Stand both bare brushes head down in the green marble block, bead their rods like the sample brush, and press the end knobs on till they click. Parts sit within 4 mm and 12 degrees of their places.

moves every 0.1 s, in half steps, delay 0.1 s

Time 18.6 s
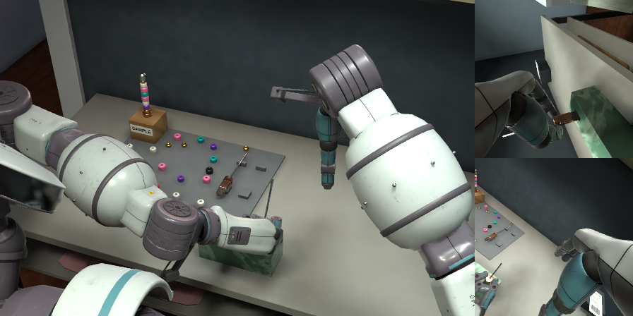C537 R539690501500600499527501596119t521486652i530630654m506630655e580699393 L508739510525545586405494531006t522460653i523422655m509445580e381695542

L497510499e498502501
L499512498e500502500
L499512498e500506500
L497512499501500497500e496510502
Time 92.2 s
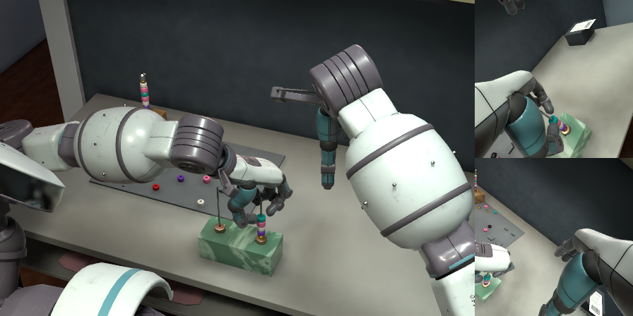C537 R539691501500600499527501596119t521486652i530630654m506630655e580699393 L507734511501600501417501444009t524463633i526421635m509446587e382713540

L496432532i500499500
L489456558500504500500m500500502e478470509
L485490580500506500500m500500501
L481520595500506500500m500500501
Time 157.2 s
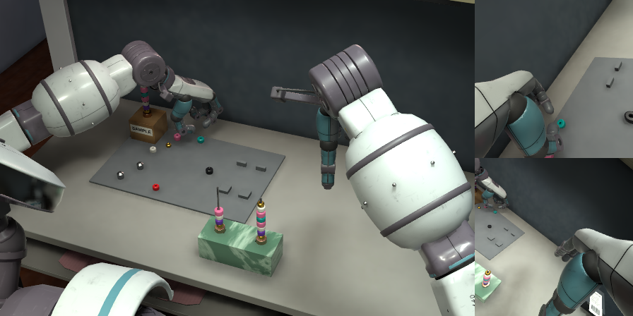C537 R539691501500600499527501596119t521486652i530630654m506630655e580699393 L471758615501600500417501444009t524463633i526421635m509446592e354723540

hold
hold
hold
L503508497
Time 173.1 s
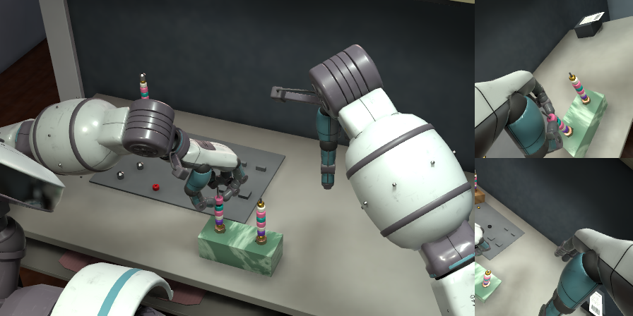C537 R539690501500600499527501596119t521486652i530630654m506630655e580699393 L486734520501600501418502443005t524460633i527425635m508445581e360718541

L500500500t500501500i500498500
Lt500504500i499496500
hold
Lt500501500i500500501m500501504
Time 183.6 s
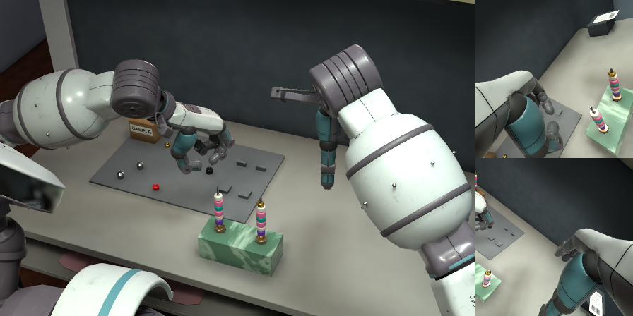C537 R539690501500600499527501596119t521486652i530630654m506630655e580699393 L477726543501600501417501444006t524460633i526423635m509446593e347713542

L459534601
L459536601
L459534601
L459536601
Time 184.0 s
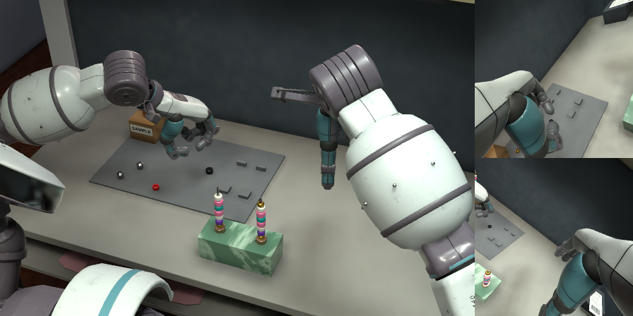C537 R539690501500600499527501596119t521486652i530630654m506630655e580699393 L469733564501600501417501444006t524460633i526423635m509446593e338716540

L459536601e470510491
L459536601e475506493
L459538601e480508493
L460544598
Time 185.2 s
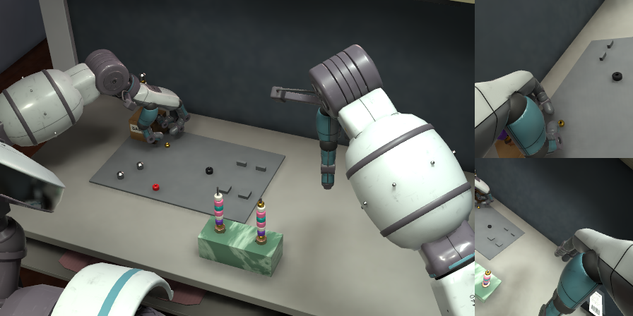C537 R539691501500600499527501596119t521486652i530630654m506630655e580699393 L451759611501600501417502444006t524460633i526423635m509446593e334725537

hold
hold
L501508497e498496501
L501514493
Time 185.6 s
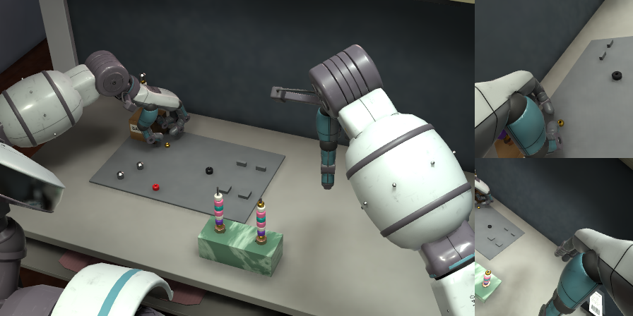C537 R539690501500600499527501596119t521486652i530630654m506630655e580699393 L451760611501600501418502443006t524460633i526423635m509446593e333725537

L501520493
L502524495
L502522499
L500514500
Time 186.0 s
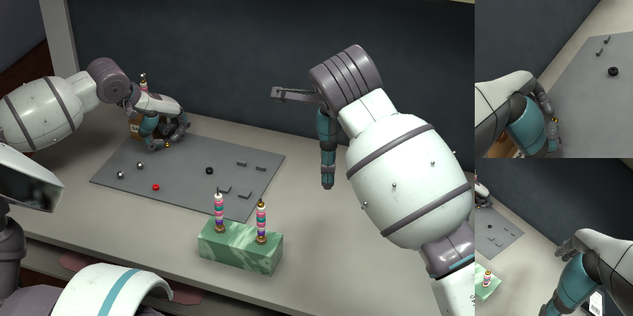C537 R539690501500600499527501596119t521486652i530630654m506630655e580699393 L452764610501600501418502443006t524460633i526423635m509446593e333727536

L500506500
hold
Lt500499500i500502500
L500502500t500496500i501505500
hold
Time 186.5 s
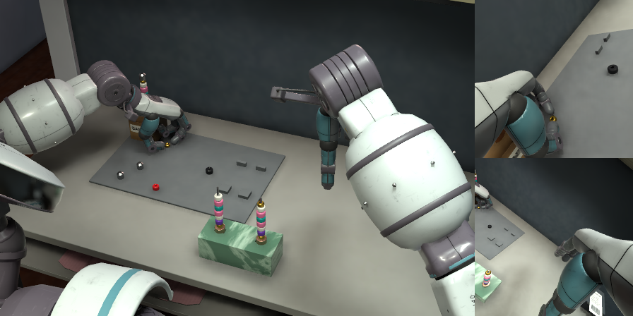C537 R539690501500600499527501596119t521486652i530630654m506630655e580699393 L452765610501600501418502443005t524460633i526424635m509446593e333727536

Lt500496500i501505500
L500502500t500502500i499500500
Lt500500499i500501499m500500499
Lt500498499i500502499m500501496
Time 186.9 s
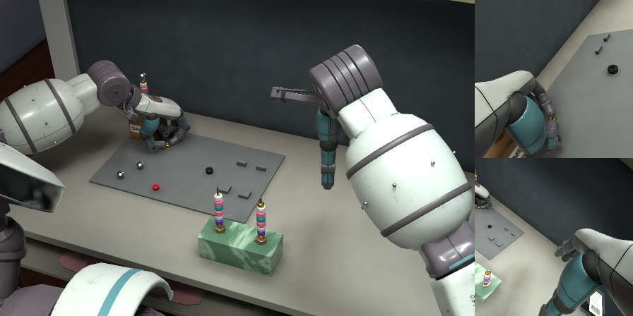C537 R539690501500600499527501596119t521486652i530630654m506630655e580699393 L452765610501600501418502443001t524458633i527427635m509446593e333727536

hold
Li500503499m500500496
Lt501497499m500500496
Lm500500496
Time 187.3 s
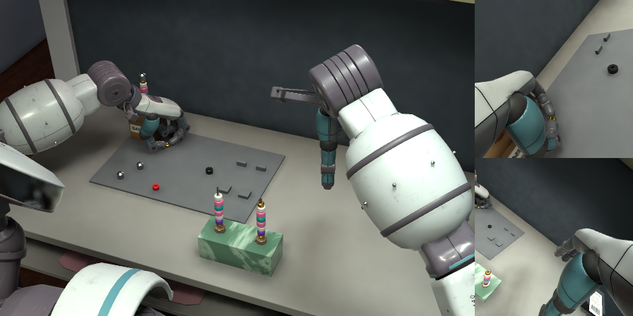C537 R539690501500600499527501596119t521486652i530630654m506630655e580699393 L452765610501600501418502443000t524457633i527428635m509446588e333727536

L500498500m500500496
L501480497m500500496
L502458495m500499497
L509442479m500499498
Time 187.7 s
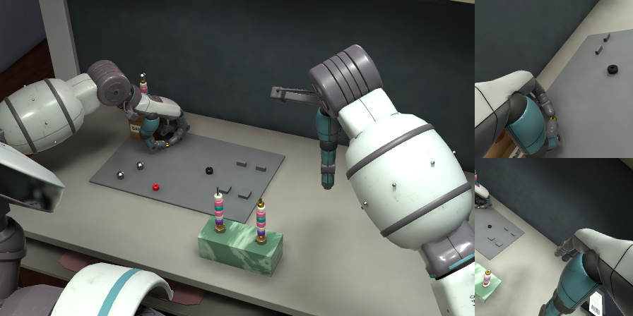C537 R539691501500600499527501596119t521486652i530630654m506630655e580699393 L452763610501600501418502443000t524457632i527429635m509446583e333726536

L516440459m500498498
L526446433m500499499e493478505
L534454415i500503499e495480504
L540458403e502486504
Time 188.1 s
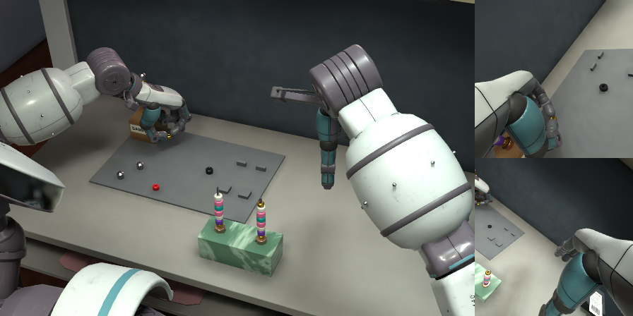C537 R539690501500600499527501596119t521486652i530630654m506630655e580699393 L456751599501600501418502443000t524457632i527429635m509445581e331722537

L541458401t500497499e509490505
L539460400e514490507
L540460402e518488508
L540460402e525486509
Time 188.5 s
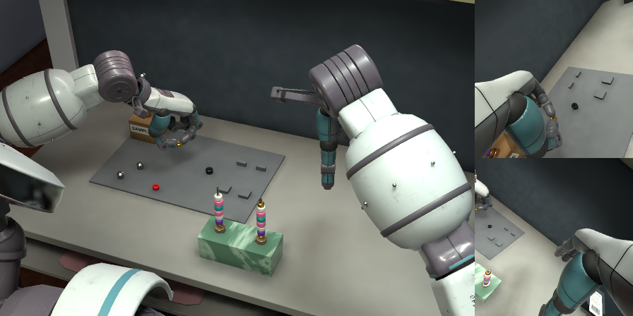C537 R539691501500600499527501596119t521486652i530630654m506630655e580699393 L463742578502600502418502443000t524456633i527429635m509445581e333720538

L541458401498502501500e532484510
L541460399e537482511
L540460402e541480511
L540458402e544480512
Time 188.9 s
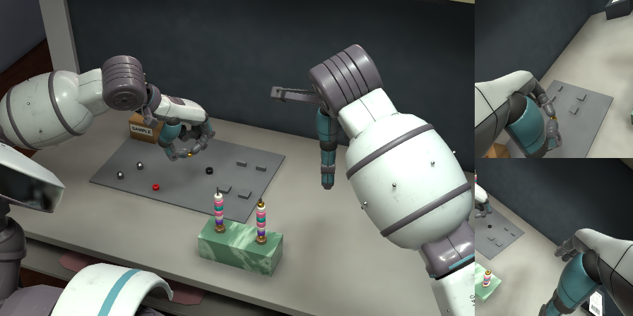C537 R539690501500600499527501596119t521486652i530630654m506630655e580699393 L471734558501600502417502444000t524456633i527429635m509445581e340716540

L540458403e553478513
L540456403e561472512
L540456403
L537458405
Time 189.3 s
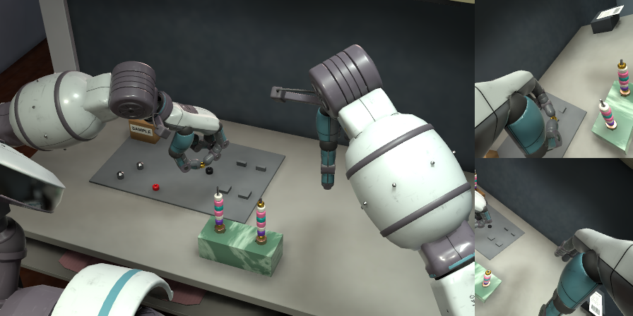C537 R539690501500600499527501596119t521486652i530630654m506630655e580699393 L479725537501600502417502444000t524456633i527429635m509445581e352711543

L535466412
L526484437
L516502461
L507506484
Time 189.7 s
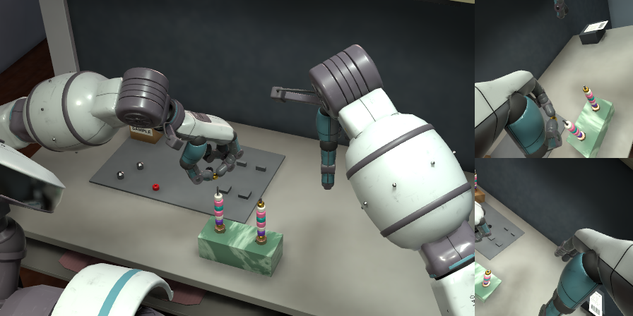C537 R539690501500600499527501596119t521486652i530630654m506630655e580699393 L485720521501600502417502444000t524456633i527429635m509445581e362709543

hold
hold
hold
L500508500
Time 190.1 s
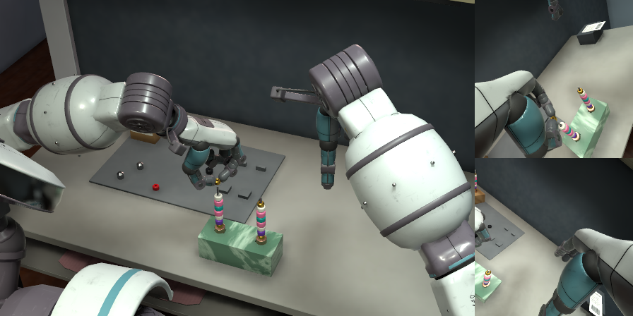C537 R539690501500600499527501596119t521486652i530630654m506630655e580699393 L486720520501600501417502444000t524456633i527429635m509445581e362709543

L501514502
L501516502
L501514502
L500516500e496504500
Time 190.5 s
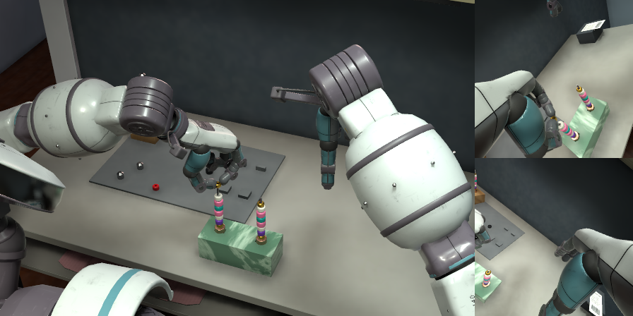C537 R539690501500600499527501596119t521486652i530630654m506630655e580699393 L486723520501600501417501444000t524456633i527429635m509445581e362711543

L500518500t500498499i500502499e491504499
L500518500t500499500i500501500
L500516500t500501500i500499500
hold
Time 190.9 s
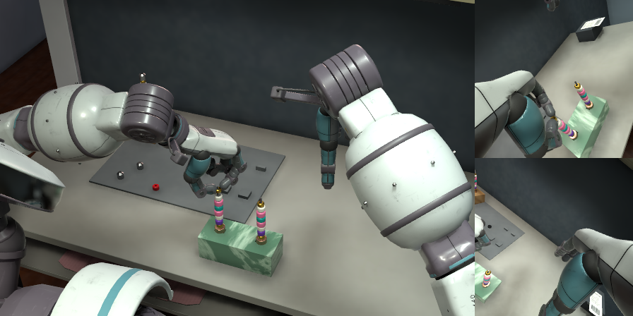C537 R539690501500600499527501596119t521486652i530630654m506630655e580699393 L486727520501600501417501444000t524457633i527429635m509445581e361712542

L500502500t500502500i500498500m500500501
Lt500505500i499494500m500501506
Lm500501508
Lm500501508
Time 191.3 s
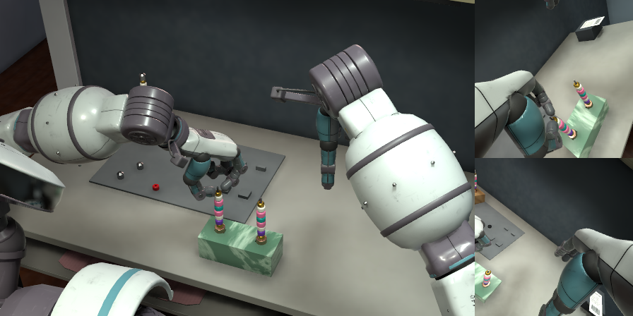C537 R539690501500600499527501596119t521486652i530630654m506630655e580699393 L486727520501600501417501444006t524461633i526423635m509446586e361712542

L500496500m500500506
L499478503i500499500
L493462509
L481468527500502500500m500500501
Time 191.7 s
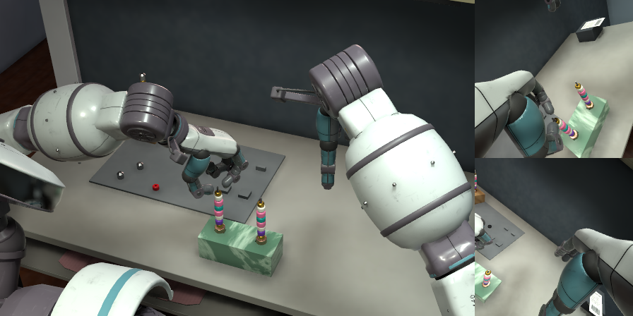C537 R539690501500600499527501596119t521486652i530630654m506630655e580699393 L485723521501600501417502444008t524462633i526422635m509446592e361710543

L463490548500506500500
L448514569500508500500
L439530583498508501500
L437540589498508501500e408528486
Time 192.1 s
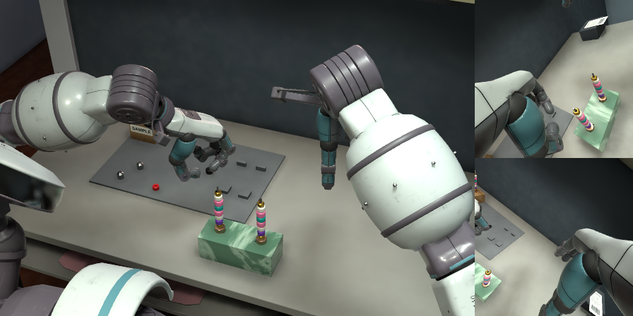C537 R539690501500600499527501596119t521486652i530630654m506630655e580699393 L476724534501600501415501448008t524462633i526422635m509446593e348713542

L436540587500510500500e415522483
L436538587500510500500e416524480
L436538587500510500500e426522478
L437540589500508500500e433520478
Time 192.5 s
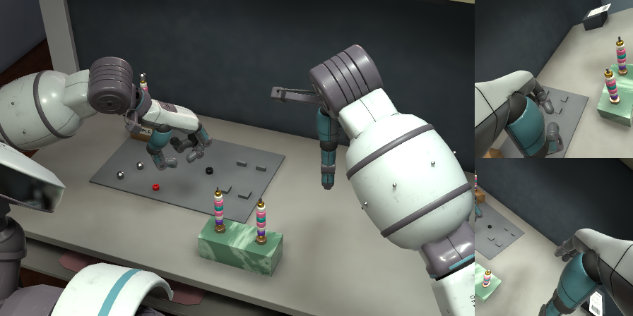C537 R539690501500600499527501596119t521486652i530630654m506630655e580699393 L463732552501600501411501455008t524462633i526422635m509446593e331717538

L437540589500508500500e437518478
L436542587500510500500e446516479
L437544584500512500500e453516480
L439546583500512500500e460516482
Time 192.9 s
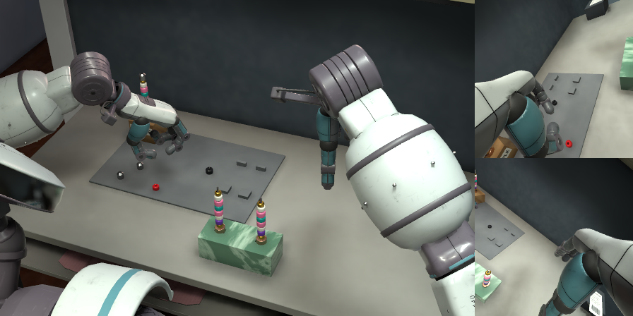C537 R539690501500600499527501596119t521486652i530630654m506630655e580699393 L450741571501600500408501461008t524462633i526422635m509446593e320721534

L439550583500512500500e467518483
L442556580502508499500e473520483
L447564571e478522483
L465558547e487520488
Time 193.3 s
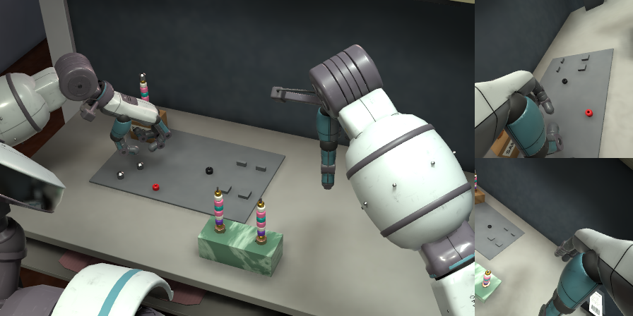C537 R539690501500600499527501596119t521486652i530630654m506630655e580699393 L438753588502600500406502467008t524462633i526422635m509446593e314725531

L482548525500500500500e494518492
L495526509
L499510503
hold
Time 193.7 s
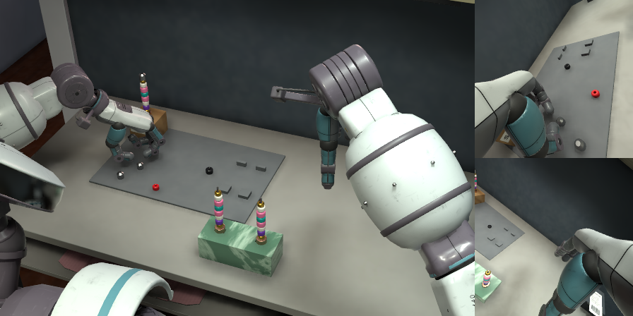C537 R539690501500600499527501596119t521486652i530630654m506630655e580699393 L436759591502600500406502467008t524462633i526422635m509446593e313727530

hold
L502506495
L505514491
L503522492
